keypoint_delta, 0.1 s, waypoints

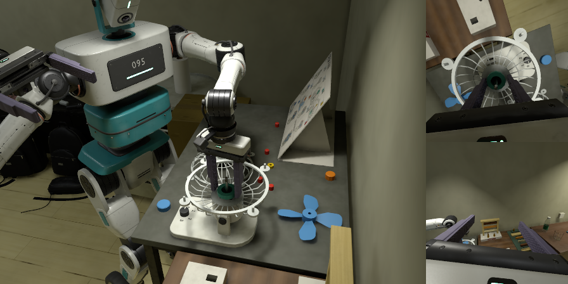R -296 272 609, 85 15 -50, -52 14 -84, 128. L -3 633 743, 1 100 0, -88 1 47, 60. Base. Camera 773, -3 54 84, 100 6 0

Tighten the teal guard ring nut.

R500500500 L500499499490501463509501539 B500500501
